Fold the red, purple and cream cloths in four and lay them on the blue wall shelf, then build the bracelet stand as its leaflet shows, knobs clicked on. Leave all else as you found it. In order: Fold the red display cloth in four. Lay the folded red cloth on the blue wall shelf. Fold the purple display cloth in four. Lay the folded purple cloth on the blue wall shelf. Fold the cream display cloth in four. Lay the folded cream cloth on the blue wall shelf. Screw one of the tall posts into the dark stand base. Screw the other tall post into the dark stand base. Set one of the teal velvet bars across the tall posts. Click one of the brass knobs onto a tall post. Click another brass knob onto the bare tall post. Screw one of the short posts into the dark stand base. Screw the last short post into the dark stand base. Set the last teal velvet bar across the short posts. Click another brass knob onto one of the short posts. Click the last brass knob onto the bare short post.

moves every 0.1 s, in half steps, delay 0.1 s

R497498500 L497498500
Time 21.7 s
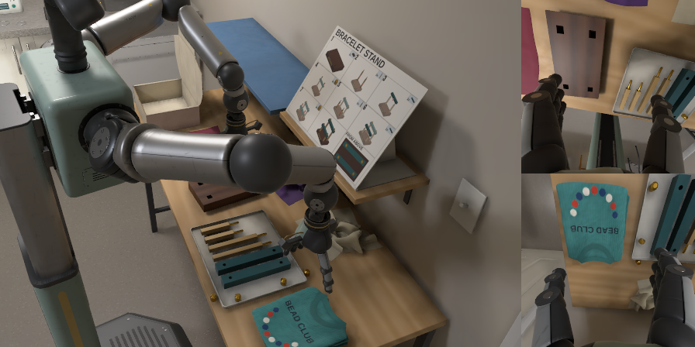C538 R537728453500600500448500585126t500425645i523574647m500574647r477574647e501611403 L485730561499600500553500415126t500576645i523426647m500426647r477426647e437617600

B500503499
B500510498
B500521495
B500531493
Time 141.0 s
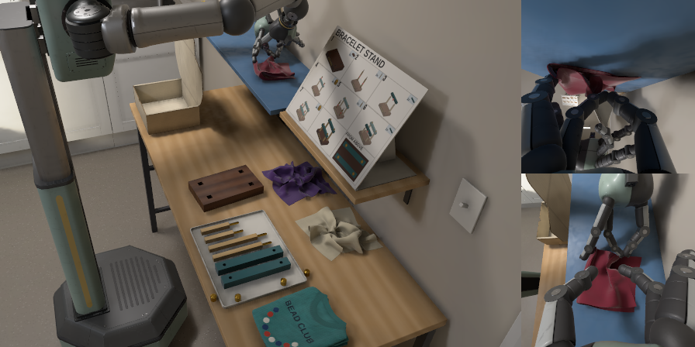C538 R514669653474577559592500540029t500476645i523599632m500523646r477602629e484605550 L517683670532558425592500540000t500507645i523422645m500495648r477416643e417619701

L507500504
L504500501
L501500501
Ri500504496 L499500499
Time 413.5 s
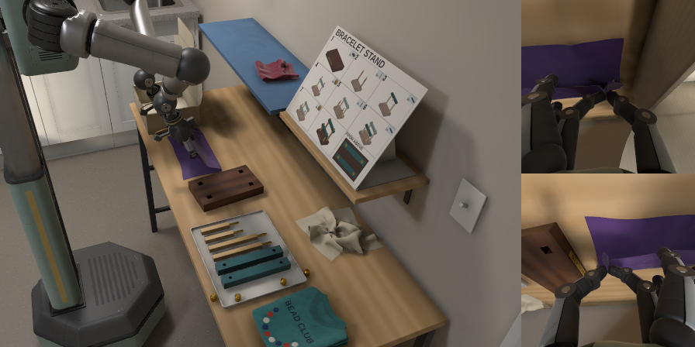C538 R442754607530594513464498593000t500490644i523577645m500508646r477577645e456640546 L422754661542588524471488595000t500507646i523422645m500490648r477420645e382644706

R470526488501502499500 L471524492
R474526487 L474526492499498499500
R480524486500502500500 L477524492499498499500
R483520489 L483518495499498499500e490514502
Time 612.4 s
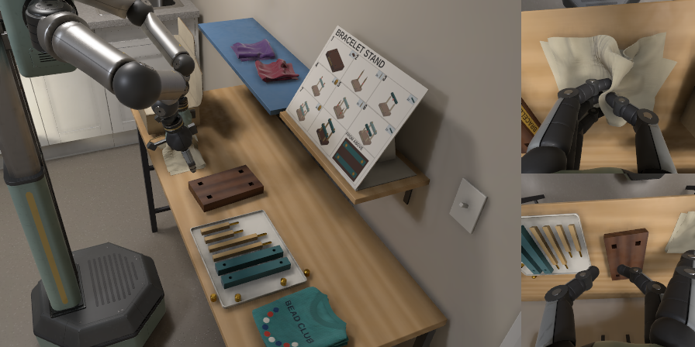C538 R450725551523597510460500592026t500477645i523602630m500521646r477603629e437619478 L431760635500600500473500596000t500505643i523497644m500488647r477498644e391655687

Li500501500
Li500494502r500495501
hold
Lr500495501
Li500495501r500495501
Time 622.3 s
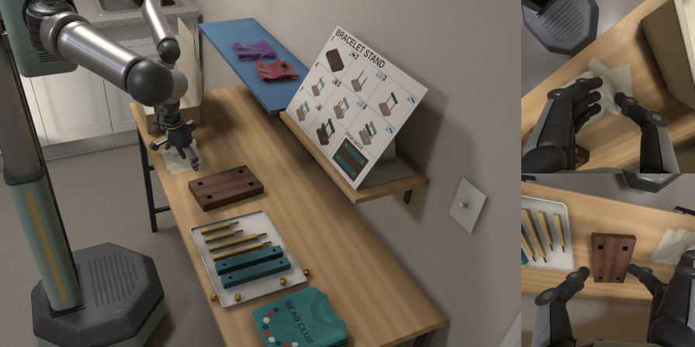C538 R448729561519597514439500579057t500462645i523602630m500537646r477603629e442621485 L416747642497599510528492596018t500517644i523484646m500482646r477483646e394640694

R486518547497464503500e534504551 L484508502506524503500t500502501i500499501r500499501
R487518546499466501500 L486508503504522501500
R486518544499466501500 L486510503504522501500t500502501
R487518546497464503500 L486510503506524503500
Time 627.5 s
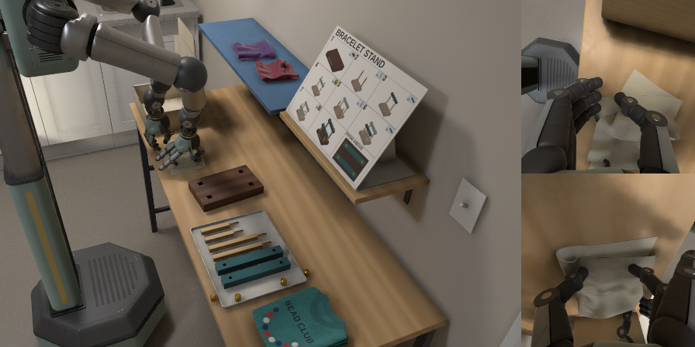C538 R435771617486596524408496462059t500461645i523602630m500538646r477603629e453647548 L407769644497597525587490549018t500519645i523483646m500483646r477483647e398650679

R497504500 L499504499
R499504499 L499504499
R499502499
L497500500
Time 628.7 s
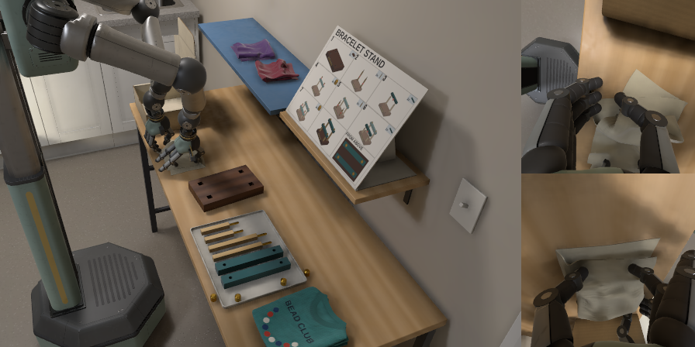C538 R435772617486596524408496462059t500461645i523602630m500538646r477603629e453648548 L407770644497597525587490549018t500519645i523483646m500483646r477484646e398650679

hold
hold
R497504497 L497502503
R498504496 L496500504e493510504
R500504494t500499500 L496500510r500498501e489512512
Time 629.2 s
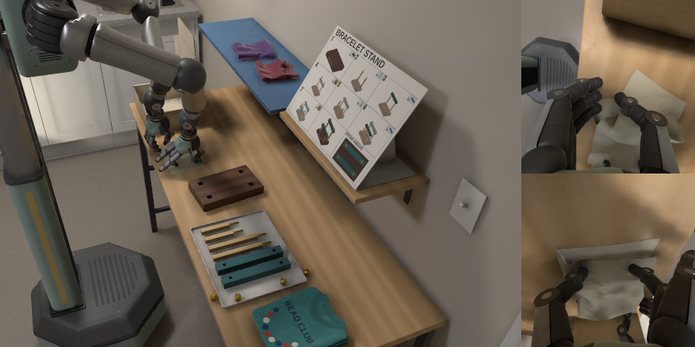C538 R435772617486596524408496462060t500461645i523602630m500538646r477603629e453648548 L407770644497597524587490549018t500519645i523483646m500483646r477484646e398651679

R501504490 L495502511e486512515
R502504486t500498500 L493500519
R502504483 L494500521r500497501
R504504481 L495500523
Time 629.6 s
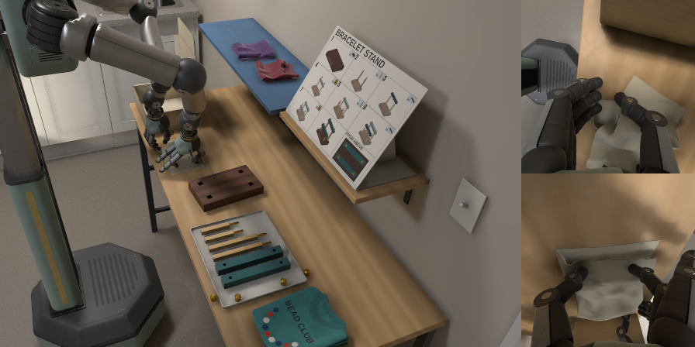C538 R435772616485596525408496462060t500460645i523602630m500538646r477603629e453647547 L406770647497597524587490549018t500519645i523483646m500483646r477484646e395652683

R505504483 L495500523
R505504483 L496502521
R504504481t500500501 L498502523
R504504481e498508484 L496500524r500497502
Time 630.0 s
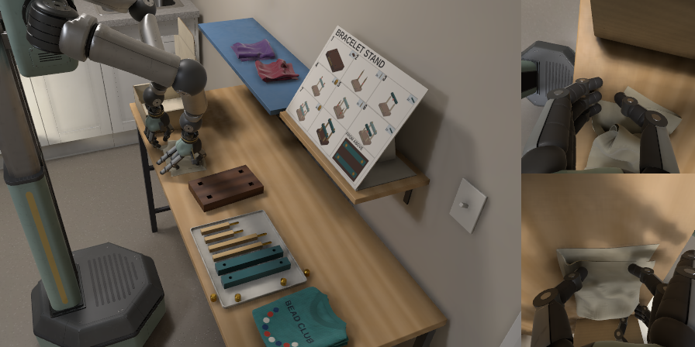C538 R437772613485596525408496462061t500459645i523602630m500538646r477603629e454647544 L406770652497597524587490549018t500519645i523483646m500483646r477484646e394651686

R504504481e495512482 L498500523
R504504481e495512482 L501500523
R502504483t500501500e497510486 L502502524
R504504484 L502502521
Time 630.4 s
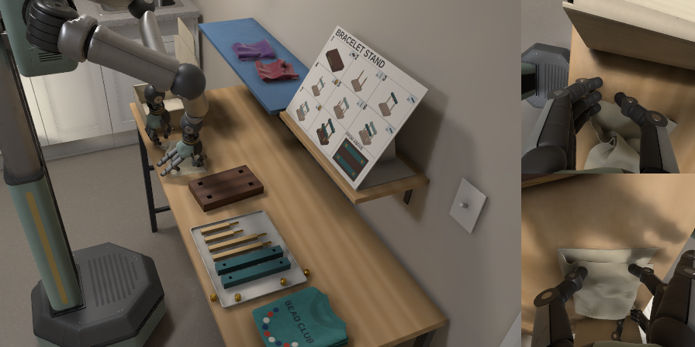C538 R438772610486596525408496462061t500459645i523602630m500538646r477603629e453648540 L406770656497597524587490549018t500519645i523483646m500483646r477483647e392650690

R504504487 L502502518
R501504490 L502502513
L500502508
hold
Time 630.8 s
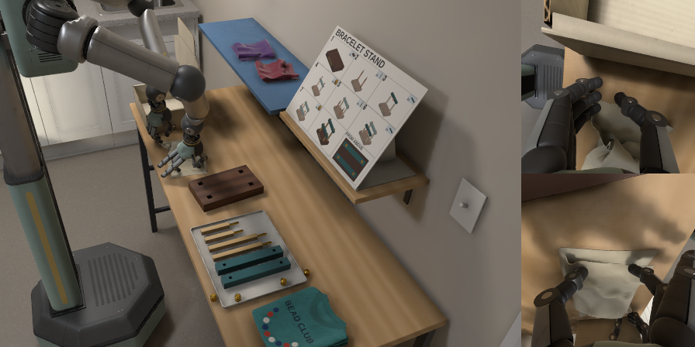C538 R439772608486596525408496462060t500460645i523602630m500538646r477603629e453648538 L407770659497597524587491549018t500519645i523483646m500483646r477483647e392649692

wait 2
R500506494t500501500 L499504501
R500506494499502499500 Lr500499501
L499506501
R497506494
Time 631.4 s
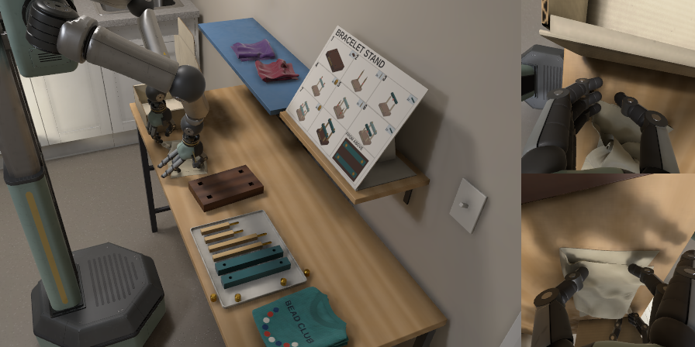C538 R439772608487596525407497462059t500461645i523602630m500538646r477603629e453648538 L407770660497597524587491549018t500519645i523483646m500483646r477483647e391649692

R498506493 Lr500498501
R500506492
R500506489 L499506504
R502506486
R502506483 L497504506
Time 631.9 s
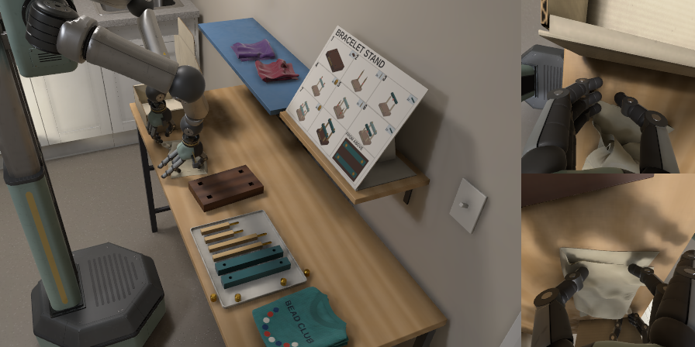C538 R439773608487596525407497462059t500461645i523602630m500538646r477603629e453648537 L407770660497597524587491549018t500519645i523483646m500483646r477483646e391649692

R504506481t500499500 L497504506503500500500
R505506480 L496504507r500497502
R504506479 L496504507e492510503
R505506480 L496504507r500496502e486514506
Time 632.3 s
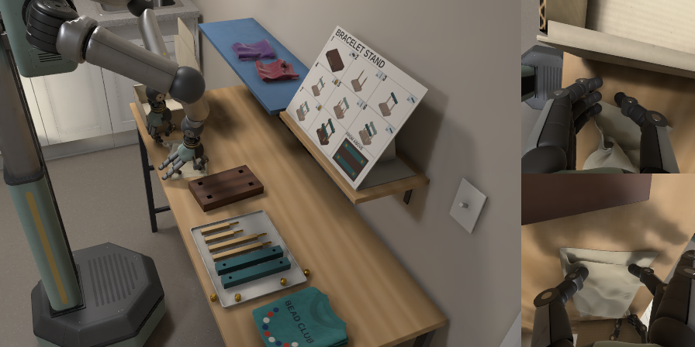C538 R440773605487596525407497462059t500461645i523602630m500538646r477603629e453648535 L406770660497597524587491549018t500519645i523483646m500483646r477484646e391649693

R504506481 L496504507e487514505
R504506484 Lr500495503e493510502
L496504504
Lr500494503
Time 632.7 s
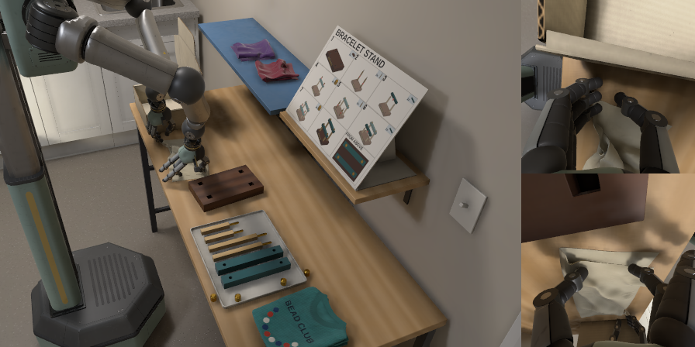C538 R441773603487596525407497462060t500460645i523602630m500538646r477603629e453647533 L406770661497597524587490549018t500519645i523483646m500483646r477485646e389651694

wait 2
Lr500493503
Lr500492503
hold
Rt500500501 Lr500491503
R498504493 L497502503t500503500i500497500m500498500r500488502
R498498493 L497498503t500506500i500494501m500494501r500483502
R500488494t500500501 L497490500t500509500i500491501m500491501r500479501
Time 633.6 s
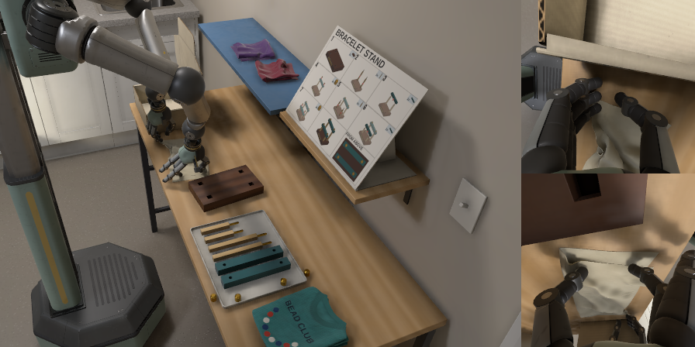C538 R441772602487596525407497462060t500460645i523602630m500538646r477603629e453647533 L406770662497597524587490549020t500520645i523482646m500482646r477482647e388651695

R500472497 L497476497t500511500i500489500m500489500r500477500
R499454499 L500464494501496499500t500512500i500488500m500488500
R497444492500500500500t500500499 L503462491497486497500t500513500i500488500m500488500r500495499
R499438483 L508462486494476495500t500513500i500488500m500488500r500498499
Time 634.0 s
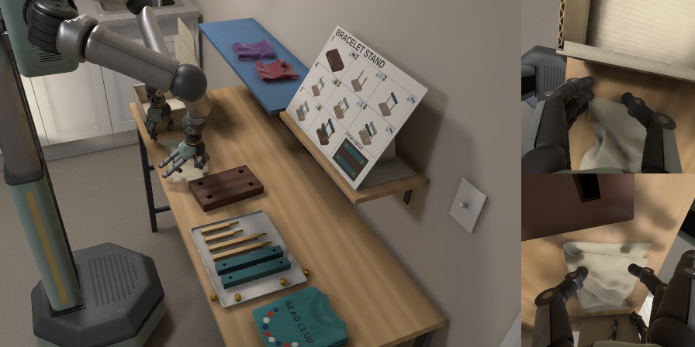C538 R441766601487596524407496463060t500460646i523602630m500538646r477603629e455644530 L406765661497597524586490551045t500531645i523469647m500469647r477459647e389648696

R502440469501500499500 L515466478493470493500t500513500i500488500m500488500r500497500
R504440457 L520470473493468493500t500513500i500488500m500488500r500493500
R505444447 L525474468493468493500t500512500i500488500m500488500r500490500
R505446442500502500500e494456439 L529476464493468493500t500511500i500490500m500490500r500491500
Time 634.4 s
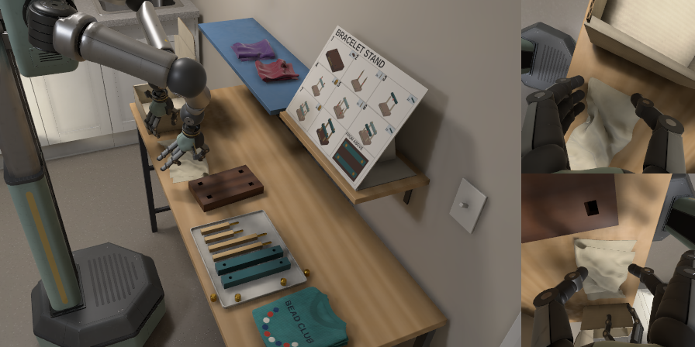C538 R443752594488596525407498463060t500460645i523602630m500538646r477603629e456635520 L410758656497598519571489569073t500546645i523455647m500455647r477455647e388646698

R505450439e490456438 L530482462491468492500
R507454440501500499500 L529486464491468492500
R507460446 L523492467493468493500
R506462450 L523496467493466496500
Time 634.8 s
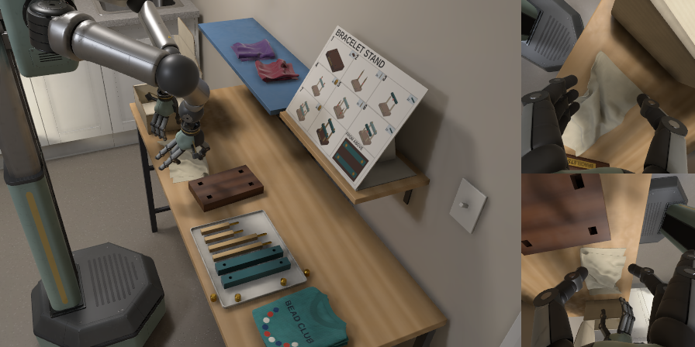C538 R445742581489596526407499463060t500460645i523602630m500538646r477603629e453626505 L417754648499599512552490585089t500554645i523447647m500447647r477448647e390646696

R504464452 L525498468493464496500
R506466453 L525500471494464497500
R506468453e470490450 L523502472494466497500
R506468453e467492450 L525502471494466497500
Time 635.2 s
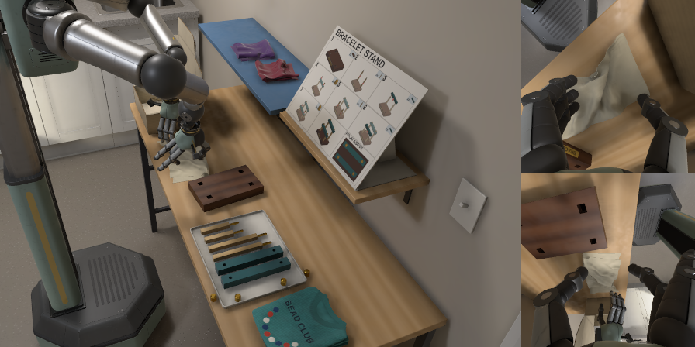C538 R447734570489596526407499463060t500460645i523602630m500538646r477603629e448621493 L423754641498600507527493596090t500555645i523447647m500447647r477447647e391649692

R503472453e469492457 L522502471496466496500
R507474455e471488461 L522504471496466496500
R506476453 L523508472494464497500
R506478456 L523510472494466497500
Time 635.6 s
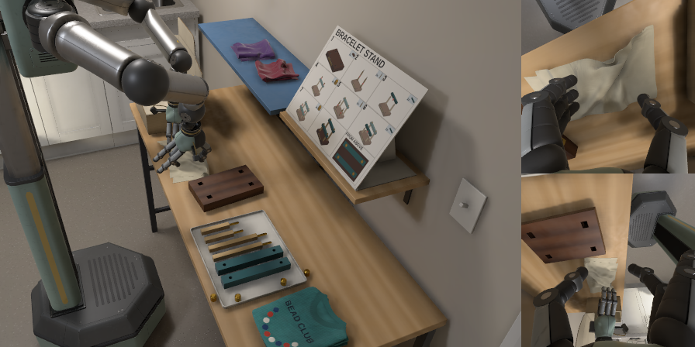C538 R449729559489596526407499463060t500460645i523602630m500538646r477603629e440619482 L429755634499600504501496600090t500555645i523447647m500447647r477447647e393652687

R505486463 L516510477494472497500
R503490473 L514508483497480497500
R502492483 L507504490499488499500
R500496492 L503502494499492499500
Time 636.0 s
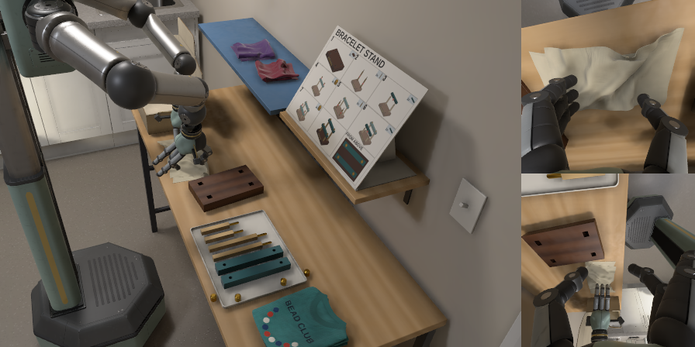C538 R450726552489596526407499463060t500460645i523602630m500538646r477603629e434617475 L433758630500600501482499598090t500555645i523447647m500447647r477447647e393655683

hold
R497498500
hold
hold
L497500503t500503500i500497500m500497500r500497500
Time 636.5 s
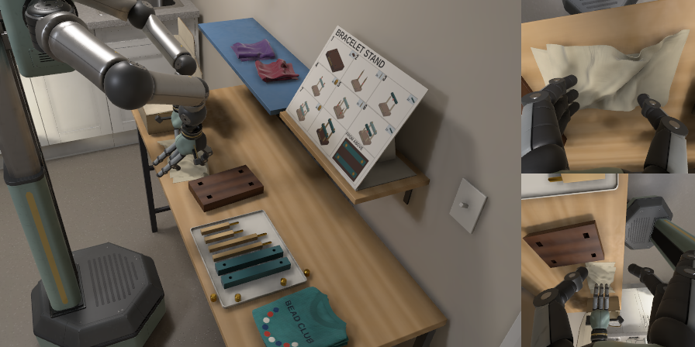C538 R450725551489596525407499463060t500460645i523602630m500538646r477603629e433617475 L433758629500600500480500598090t500555645i523447647m500447647r477447647e393656682

L499504504t500505500i500495500m500495500r500494500
L497508506500498500500e503498497
L497512506500496500500t500503499
L497516509500494500500
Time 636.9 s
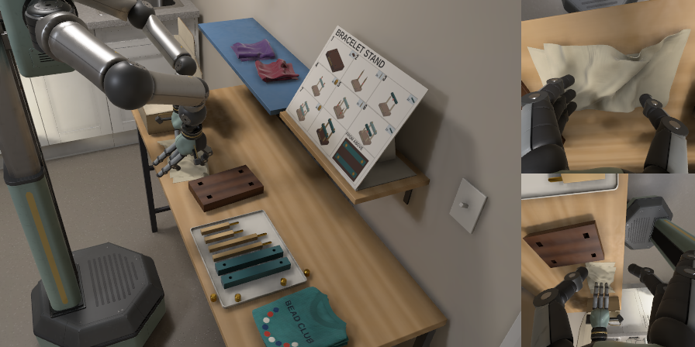C538 R450725551489596525407499463060t500460645i523602630m500538646r477603629e433617475 L433759630500600501479500598098t500558646i523443647m500443647r477442647e393656682

L497522509500492500500
L499524510499492499500t500501500
L499524507499494499500
L497524503500496500500
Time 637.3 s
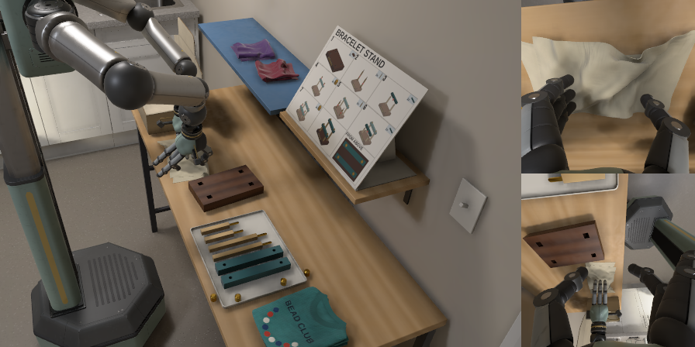C538 R450726551489596525407499463060t500460645i523602630m500538646r477603629e433617475 L433764631500600500474500596099t500559645i523443647m500443647r477442647e392658682

L497522500500496500500
L497518500
L497514503
L497510500
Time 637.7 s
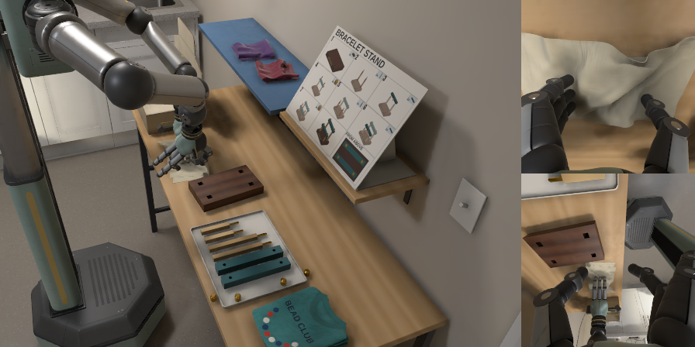C538 R450726551489596525407499463060t500460645i523602630m500538646r477603629e433617475 L433769632500600500472500596100t500560645i523443647m500443647r477442647e391660680

L497506500
hold
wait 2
L499500501
hold
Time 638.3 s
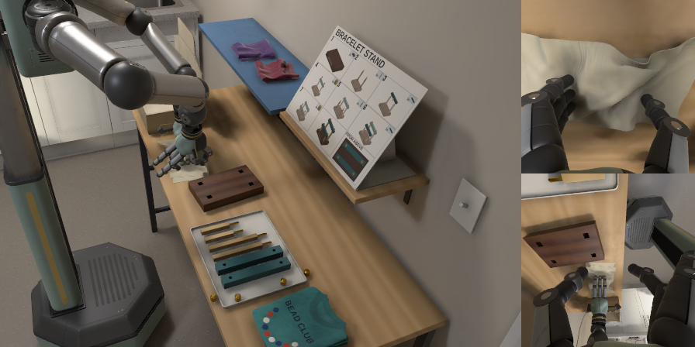C538 R450726551489596525407499463060t500460645i523602630m500538646r477603629e433617475 L433770631500600500472500596100t500560645i523443647m500443647r477442647e391661680

L497502500
L496504502
L496504502
L499504501499500499500
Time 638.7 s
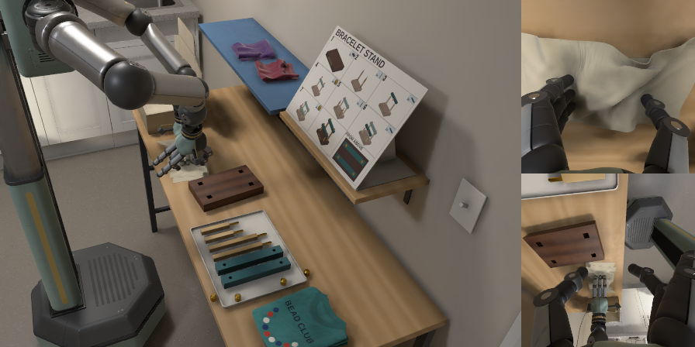C538 R450726551489596525407499463060t500460645i523602630m500538646r477603629e433617475 L433771631500600500472500596100t500560645i523443647m500443647r477442647e391662679

hold
L497502503
hold
Li500499499
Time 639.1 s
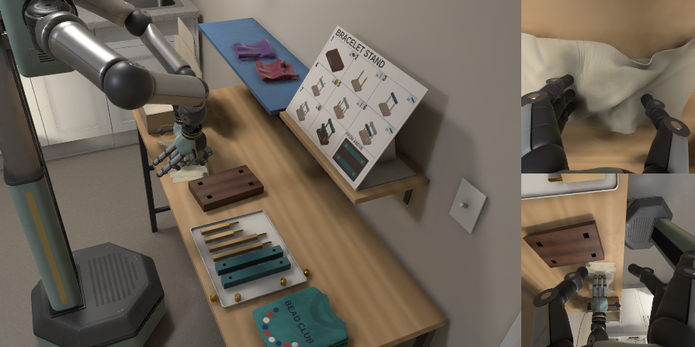C538 R450725551489596525407499463060t500460645i523602630m500538646r477603629e433617475 L433772632501600499472501596100t500560645i523443647m500442647r477442647e391662679

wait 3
Lm500500499
L497502500r500501499
hold
L499504501
hold
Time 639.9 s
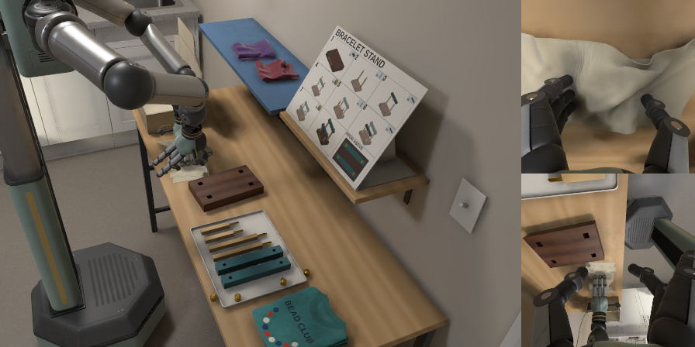C538 R450726551489596525407499463060t500460645i523602630m500538646r477603629e433617475 L433772631501600500472501596100t500560645i523442646m500442646r477442646e391662679

Lt500499500i500500501m500500501
Lr500500501
hold
hold
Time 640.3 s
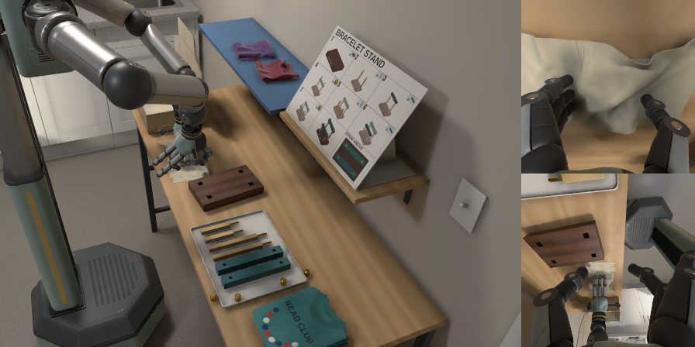C538 R450726551489596525407499463060t500460645i523602630m500538646r477603629e433617475 L433772632500600499472501596100t500560645i523442647m500442647r477442646e391662679

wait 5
Lt500496501i500503500m500503500r500503500
Lt500492501i500506500m500506500r500506500
Lt500489500i500510500m500509500r500509500
L496506502t500488500i500512500m500511500r500511500
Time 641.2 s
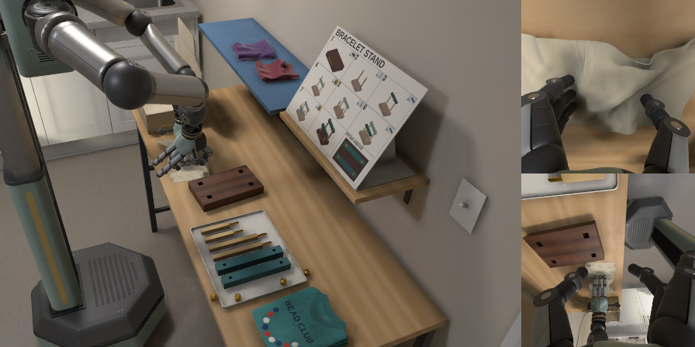C538 R450726551489596525407499463060t500460645i523602630m500538646r477603629e433617475 L434772631500600499472501596096t500558645i523444647m500445647r477445647e391662679

L496506502t500490500i500512500m500512500r500512500
Lt500492500i500512500m500512500r500512500
Lt500492500i500505500m500505500r500505500
Lt500491500i500505500m500505500r500505500
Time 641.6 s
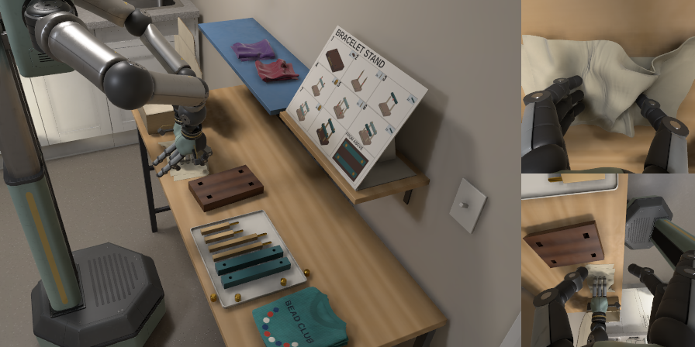C538 R450726551489596525407499463060t500460645i523602630m500538646r477603629e433617475 L434772631501600499472501596076t500551645i523456646m500457646r477457647e391662679

Lt500490500i500505500m500505500r500504500
hold
Lt500496500i500505500
L494506503501500501500t500499500i500501500m500501500r500501500
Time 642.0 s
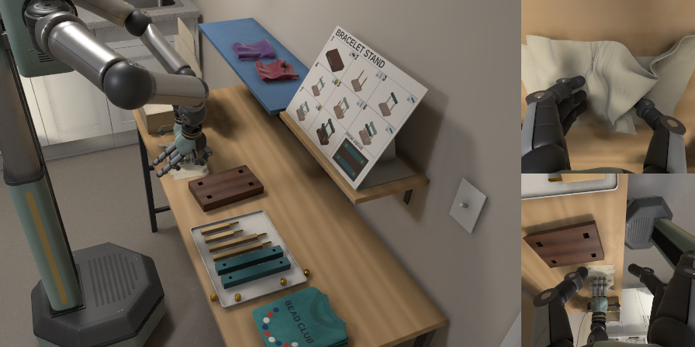C538 R450726551489596525407499463060t500460645i523602630m500538646r477603629e433617475 L434772631501600499472501596066t500544644i523459646m500460646r477460646e391662679

Lt500494500i500503500m500503500r500503500
Lt500489499i500505500m500506500r500506500
Lt500485499i500507500m500508500r500508500
Lt500486499i500508500m500508500r500508500
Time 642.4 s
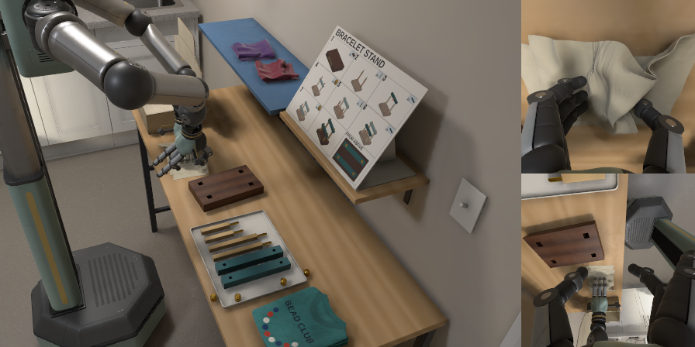C538 R450726551489596525407499463060t500460645i523602630m500538646r477603629e433617475 L434772631500600499472501596058t500539644i523462646m500463646r477463646e391662679

L496506504t500492500i500507500m500507500r500507500
Li500506500m500506500r500506500
Li500505500m500505500r500505500
hold
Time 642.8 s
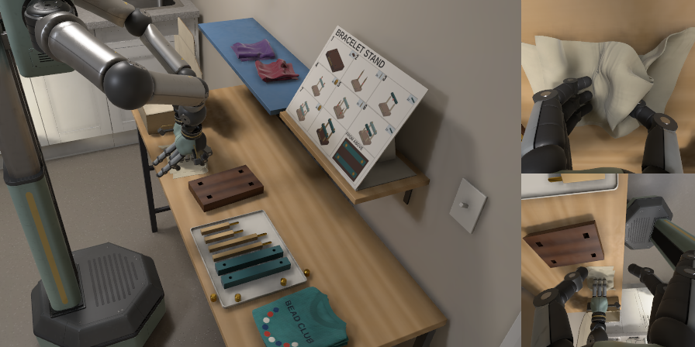C538 R450725551489596525407499463060t500460645i523602630m500538646r477603629e433617475 L434772631500600499472501596043t500529644i523468646m500469646r477469646e391662679

Lt500500501m500503500r500503500
hold
hold
Lt500501500
Li500502500
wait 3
Lt500497500i500503500m500503500r500503500
Lt500492498i500505499m500506499r500506499
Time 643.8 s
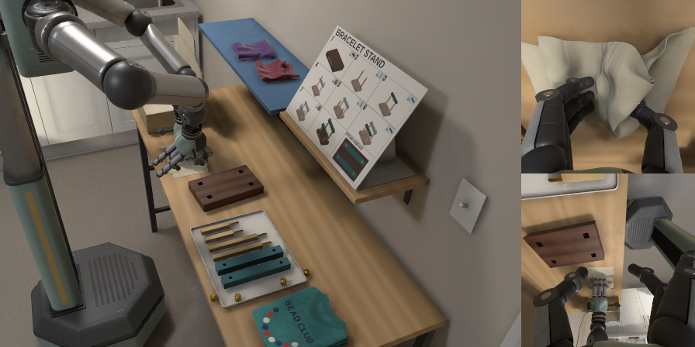C538 R450726551489596525407499463060t500460645i523602630m500538646r477603629e433617475 L434772631500600499472501596040t500530644i523471646m500472646r477472646e391662679

Lt500486497i500508499m500508499r500508499
Lt500486497i500508499m500508499r500508499
Lt500488497i500508499m500507499r500507499
Lt500491498i500507499m500507499r500507499
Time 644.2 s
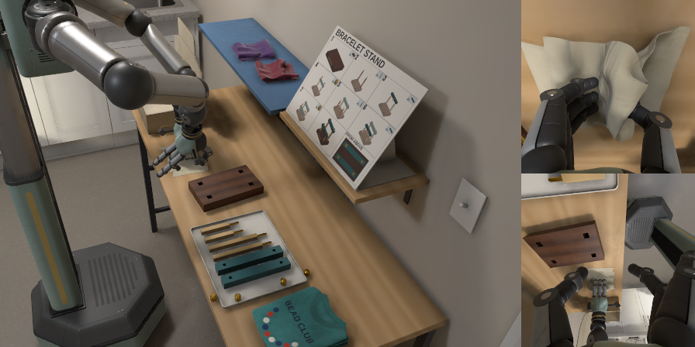C538 R450726551489596525407499463060t500460645i523602630m500538646r477603629e433617475 L434772631500600499472501596021t500518642i523478645m500479645r477480645e391662679

Lt500493498i500507499m500507499r500507499
Lt500494499i500506500m500506500r500506500
Li500505500m500505500r500505500
L496500502t500496500i500504500m500505500r500505500
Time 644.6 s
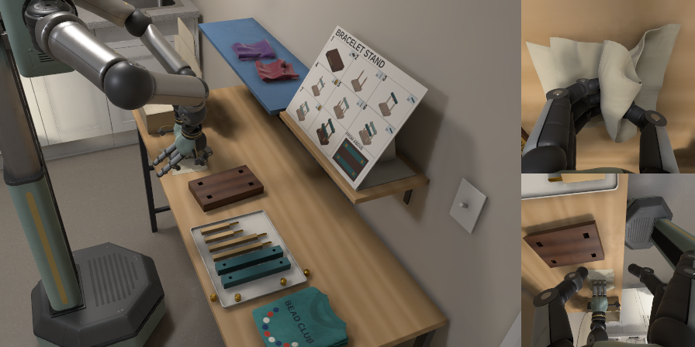C538 R450725551489596525407499463060t500460645i523602630m500538646r477603629e433617475 L434772631500600499472501596006t500510640i523486644m500487644r477487644e391662679

Lt500496499i500504499m500505499
Lt500495499i500504500m500505499r500504499
Lt500495499i500504500m500505499r500504500
Lm500506499
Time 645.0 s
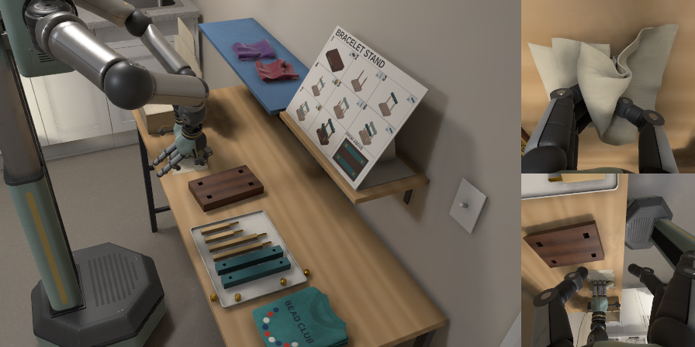C538 R450726551489596525407499463060t500460645i523602630m500538646r477603629e433617475 L434772631500600499472501596003t500508641i523490644m500488645r477491644e391662679

Lt500494498i500503500r500503500
Li500503499m500507498r500504499
Lt500493497i500503499m500508498
Li500503499
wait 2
Lt500492497
Lr500502499
hold
Li500502500
Lm500509498
Lr500503500
Li500503499r500503499
Lt500491496
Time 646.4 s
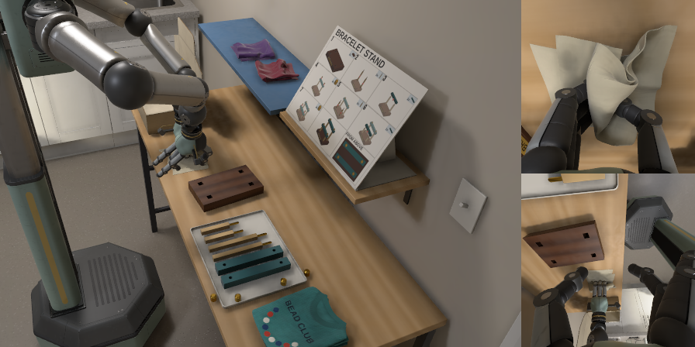C538 R450726551489596525407499463060t500460645i523602630m500538646r477603629e433617475 L434772631500600499472501596002t500508642i523495644m500489646r477495644e391662679

Lm500509497r500503499
hold
L497502503
L497500503
L497496503
L496490502
L496482502i500502499m500510497
L499474501
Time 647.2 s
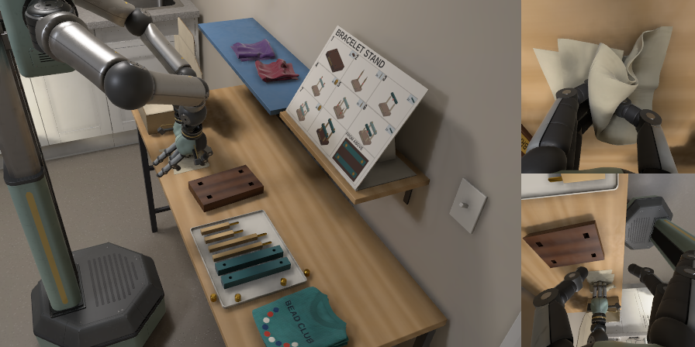C538 R450726551489596525407499463060t500460645i523602630m500538646r477603629e433617475 L433771632500600500472500596001t500507642i523495644m500488647r477496644e391662679

L499472501r500502499
L497470500
L496472499
L497472500
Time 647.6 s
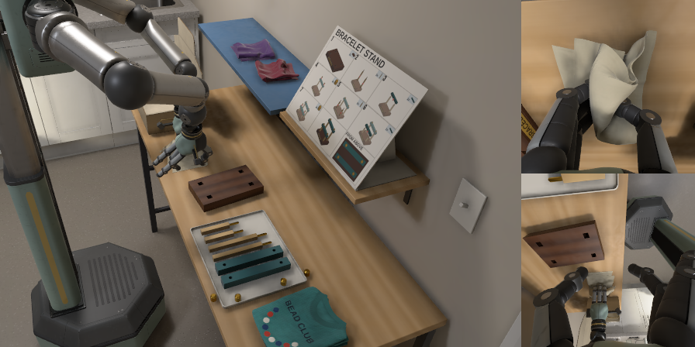C538 R450725551489596525407499463060t500460645i523602630m500538646r477603629e433617475 L433765632500600500472500596001t500507642i523496644m500488647r477497644e391659682

L499474501
L499478501
L496484502i500502500
L497490500
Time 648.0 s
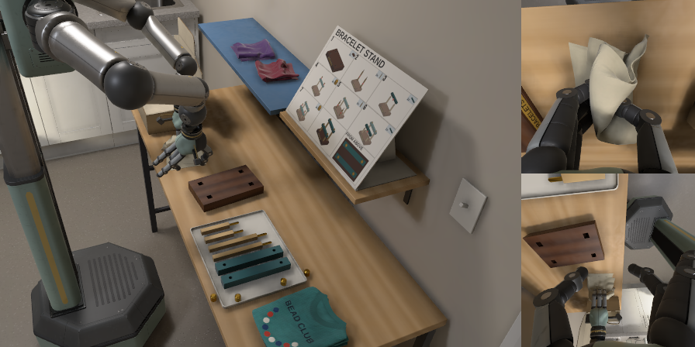C538 R450726551489596525407499463060t500460645i523602630m500538646r477603629e433617475 L433760632500600500472500596001t500507642i523496644m500488647r477497644e392657684

Lt500492496
Lm500511496
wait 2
Li500493502r500493502
hold
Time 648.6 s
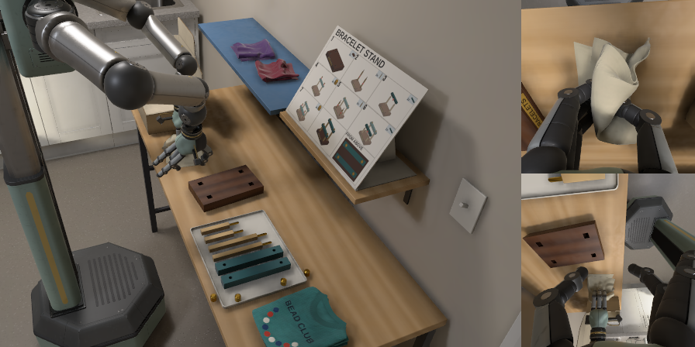C538 R450726551489596525407499463060t500460645i523602630m500538646r477603629e433617475 L433759632500600500472500596001t500507642i523497644m500488647r477497644e392657684

Li500493502r500493502
Li500493501r500493501
hold
hold
